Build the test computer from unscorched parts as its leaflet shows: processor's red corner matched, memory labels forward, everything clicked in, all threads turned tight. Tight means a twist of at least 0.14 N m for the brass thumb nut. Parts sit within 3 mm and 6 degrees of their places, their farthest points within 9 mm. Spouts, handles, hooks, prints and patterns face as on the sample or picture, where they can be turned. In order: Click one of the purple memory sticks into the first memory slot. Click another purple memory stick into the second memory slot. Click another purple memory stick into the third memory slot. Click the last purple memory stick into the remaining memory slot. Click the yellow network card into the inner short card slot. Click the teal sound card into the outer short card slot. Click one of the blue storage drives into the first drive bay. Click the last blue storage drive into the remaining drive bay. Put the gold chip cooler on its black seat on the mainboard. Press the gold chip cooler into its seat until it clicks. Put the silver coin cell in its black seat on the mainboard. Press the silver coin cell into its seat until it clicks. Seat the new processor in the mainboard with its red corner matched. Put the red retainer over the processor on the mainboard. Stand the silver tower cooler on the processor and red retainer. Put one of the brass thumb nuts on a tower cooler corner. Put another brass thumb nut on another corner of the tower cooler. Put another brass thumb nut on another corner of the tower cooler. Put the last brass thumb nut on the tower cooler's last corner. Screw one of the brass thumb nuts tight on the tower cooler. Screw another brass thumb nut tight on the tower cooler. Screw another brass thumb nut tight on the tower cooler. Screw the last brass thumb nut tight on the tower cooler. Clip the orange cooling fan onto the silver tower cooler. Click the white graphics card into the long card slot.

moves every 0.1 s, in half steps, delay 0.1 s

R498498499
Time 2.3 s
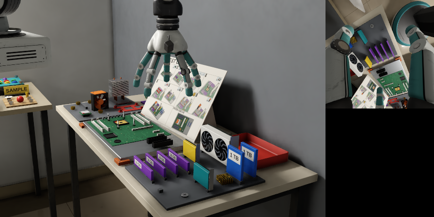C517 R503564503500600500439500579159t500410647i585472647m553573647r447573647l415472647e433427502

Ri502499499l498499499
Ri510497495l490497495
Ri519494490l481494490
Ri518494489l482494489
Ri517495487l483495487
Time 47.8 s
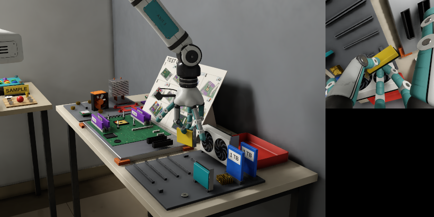C517 R516612557499600500567500574008t500489645i608465633m506510645r494510646l392465634e446476542

R443464598501424503500t500535468i494502505l506502505
R441464597501422503500i494502504r518470472l506502505
R441466595501422503500t500535469i494502504l504501503
R443472596501424503500i494502504m483473474
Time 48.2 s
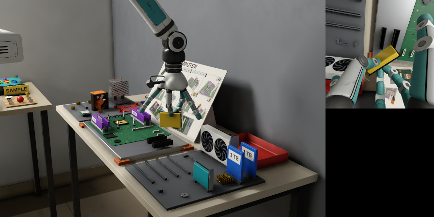C517 R504604579498600500513500599008t500489645i601467639m506510645r494510646l399467639e438468553

R447482593501426503500i493502504
R455510577501436503500i494502504r517470472
R464536559501452503500
R477554538501470503500i496501502r517470471
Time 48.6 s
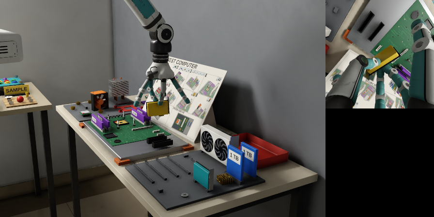C517 R494603597497600499466500594008t500489645i594469643m506510645r494510646l400467640e434468561

R488558519502484501500i499500500
R496550505502492501500
R498534499i499501500m484472474r517469471
R499516497
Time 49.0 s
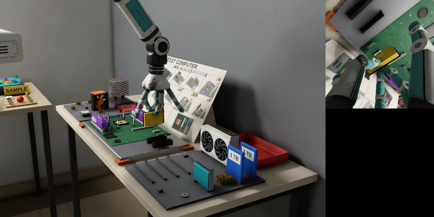C517 R491615603496600498451499587008t500489645i592470644m506510645r494510646l400467640e435477566

Ri497501501
hold
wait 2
R500498496
hold
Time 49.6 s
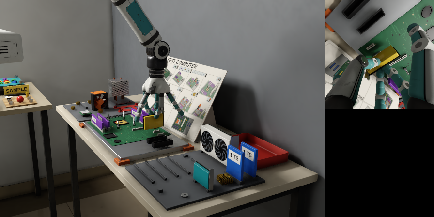C517 R491618603496600499451499587008t500489645i589471645m506510645r494510646l400467640e436479566

R501498496
Rr516468470
R499498497
hold
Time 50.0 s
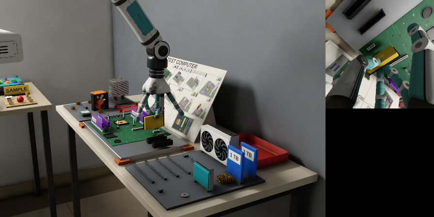C517 R491618603496600499452499587008t500489645i589471645m506510645r494510646l400467640e436479566

R499498497
R499504497499500502500
R498510499499500504500
R498514499
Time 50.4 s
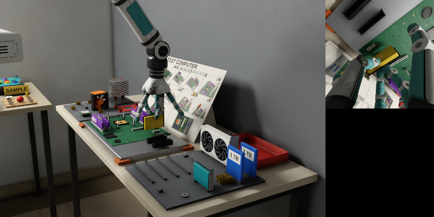C517 R491618602495600498452499587008t500489645i589471645m506510645r494510646l400467640e436480566

R499516497m485472474r515468470
R501518498
R499522497
R499530497t500536468m482474474r519472473
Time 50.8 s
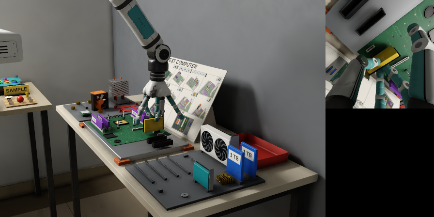C517 R491621603494600498452499587007t500489645i589471645m506510645r494510645l400467640e437483567

R497536497
hold
hold
R497516497t500528478m486479482r514477481
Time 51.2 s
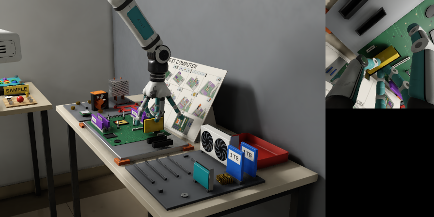C517 R491621603495600498452499588007t500489645i589471645m506510644r495510645l400467640e437484567

R497498497t500510494m495492495r505492495
R497482497t500499500m500499500r501500500
R497464497500500500500m500500499r500500499
R502430488500504500500m500500499
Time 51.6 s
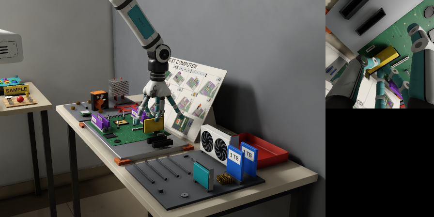C517 R491620603494600498452499588012t500486646i589471645m507512646r494512646l400467640e436480566

R506408474500510500500t500499499i503499499m500501499r499501499l498500499
R517414446500522500500t500493501i513496493m504505501r496505501l494498495
R529432421499534497500t500491501i516495491m505506501r494507501l492497493
R537462399499544497500t500493501i515495490l494498495
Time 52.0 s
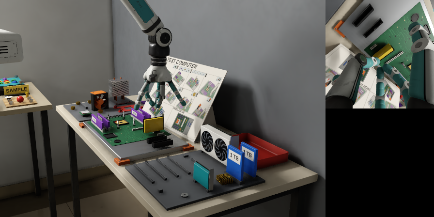C517 R494602594494600498463499593018t500483645i596469641m510514645r492514646l398467639e435465558

R542486387498548499500t500496501i511496491m502503501l494498495
R543498384500550500500i508497493r498501501l496499496
R543502384499550497500m501501501l490497491
R541502383499550497500
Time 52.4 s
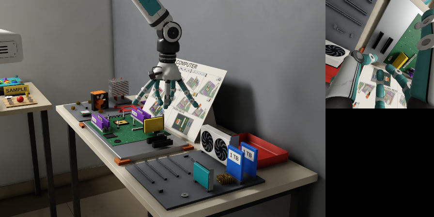C517 R503599570495600500500500600028t500478647i611464631m513518646r487518646l396466637e439463544

R541502385499550497500
R542502386499550497500i501500499l496499496
R541502385499552497500l496499496
R541502385497552497500
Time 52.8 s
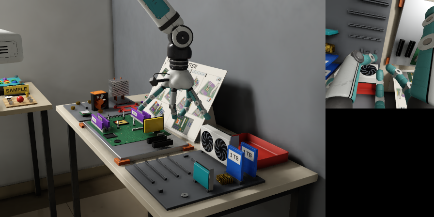C517 R512599547497600501533500594029t500478647i612463630m513518647r487518647l390464632e443464534

R541502385497550497500l496499496
R542502386499550497500
R541506389499548497500
R536522396499544497500
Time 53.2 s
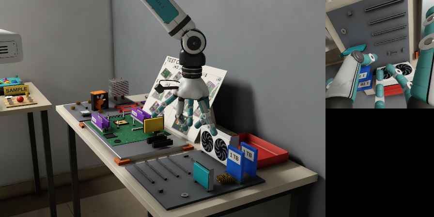C517 R522600518499600501571500570029t500478647i613463629m513518647r487518647l389464631e447471517

R531540409499540497500
R522560438499528497500
R514572465499516497500
R504562484498508499500
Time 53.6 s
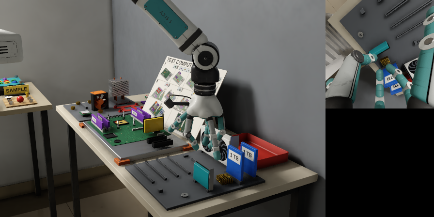C517 R529612501500600501587499550029t500478647i613463629m513518647r487518647l389464631e451486510

R500540496
R497518501499500497500
hold
hold
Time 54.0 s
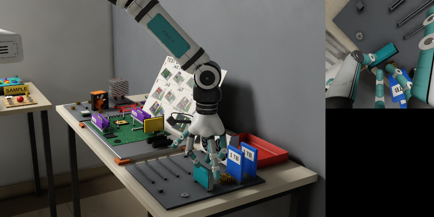C517 R529620500501600500588499548029t500478647i613463629m513518647r487518647l389464631e452491509

hold
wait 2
R495498502
hold
R497496503
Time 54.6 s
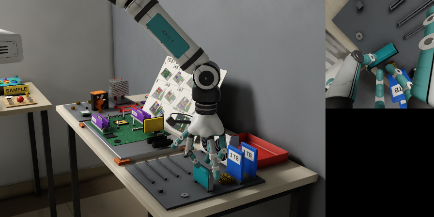C517 R529620500501600500588499548029t500478647i613463629m513518647r487518647l389464631e452490509

hold
hold
hold
R498510499t500504500m498497500r502497500l498499498
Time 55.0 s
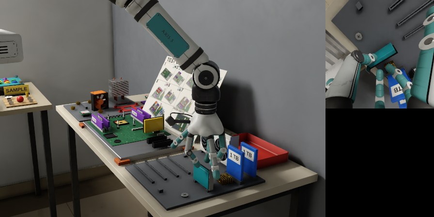C517 R529619500501600500588499548029t500478647i613463629m513518647r487518647l389464631e452490510

R498520499499500502500t500505500m497496500r503496500
R498522499t500505500m497496500r503495500
R498516499t500505500m497496500r503495500
Rt500505500m497496500r504495500
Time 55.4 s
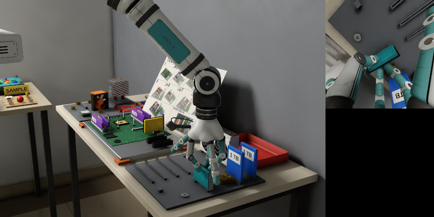C517 R529624500500600500588500548018t500484647i613463629m510514647r490513647l389464631e452495510

R497496501t500505500m497495500r504495500
R497482501t500502499m497495499r501498499
R495466507500496500500t500508495m496494496r505493495
R488452532500484500500t500524484i496501504m488484487r513482486l501500501
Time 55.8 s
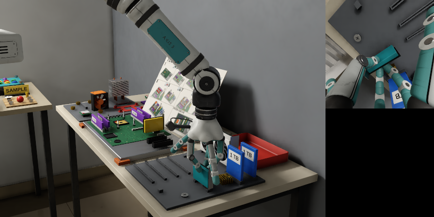C517 R529621501500600500587500549012t500486647i613463629m508511647r492511647l389464631e452492510

R475448563500470500500t500535471i494502505m481475475r519473475l504501503
R464456591502458501500t500537466i494502505m480472472r521471471l506502505
R456468607501448503500t500536467i494502505r520471471l506502505
R456474614501444503500t500535468i494502505l506502505
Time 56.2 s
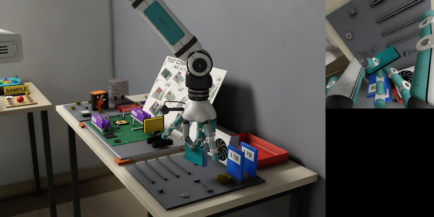C517 R522612519499600500568500573008t500489645i606466635m506510646r494510646l395466636e449478520

R456474614501446503500i494502505m482471472r519470471l506502505
R456474614501446503500i494502504l504501503
R454474613501444503500i495502503
R454474613502446501500
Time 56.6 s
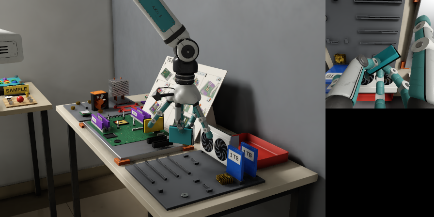C517 R513607545498600500531501595008t500489645i599468640m506510646r494510646l400467640e445470534

R456474614502446501500i495502503r518470471
R456474614501446503500i495502503
R456474612501446503500
R457480610501446503500
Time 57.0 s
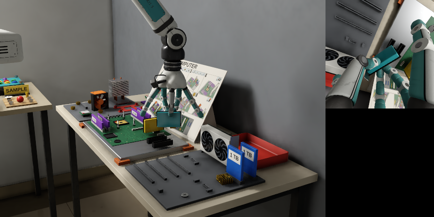C517 R503602570497600499490501599008t500489645i594470643m506510646r494510646l400467640e439465547

R459490606501448503500t500535469i497500501
R464516591501456503500
R472540571502466501500
R483556545504478501500i498501501m483471472r518469471
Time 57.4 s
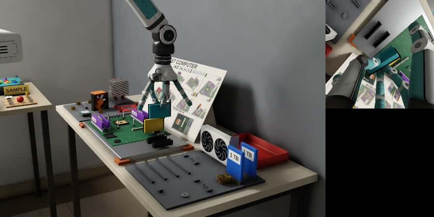C517 R496604589496600498459500591008t500489645i591470644m506510646r494510646l400467640e436466556

R491562524502488501500
R495554509
R497536501
R499516497503500499500
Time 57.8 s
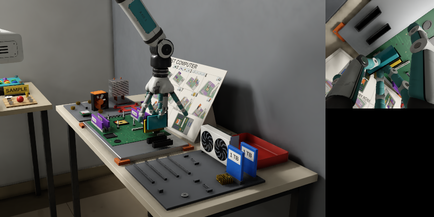C517 R494616595495600498452500588008t500489645i589471645m506510646r494510646l400467640e438476562

R500504496
hold
R501498498500500500500
Rm483470472r517469471
